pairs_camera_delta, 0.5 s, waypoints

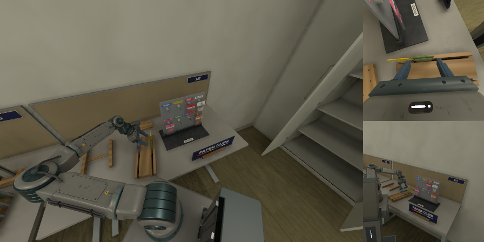R -243 127 824, 57 52 64, 19 67 -72, 69. Base. Head -69 43. Camera 787, 0 -73 -68

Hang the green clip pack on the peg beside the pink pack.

position x=+24 y=+25 z=+31 rotation rx=+0.0 ry=-1.5 rz=+1.0 | base forward=+0 left=+0 turn_left=+0.0 | head pan=+0.2 tilt=+0.0
